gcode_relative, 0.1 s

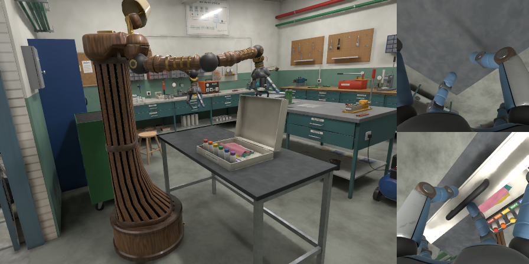R 914 -234 411, 19 7 -98, -94 -26 -20, 30, tips 0 -25 179, 146 0 158, 0 25 179, -146 0 157. L 495 231 279, 0 -1 -100, -94 -34 0, 44, tips 0 32 179, 144 0 160, 0 -32 179, -146 0 158. Base. Camera 203 -1811 590, 14 96 -26, 99 -16 -5

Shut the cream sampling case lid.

T1 G91 G1 X0.5 Y0.6 Z-2.4 A0.0 B0.0 C0.0 S21.0
T2 G91 G1 X0.0 Y0.0 Z0.0 A0.0 B0.0 C0.0 S44.0
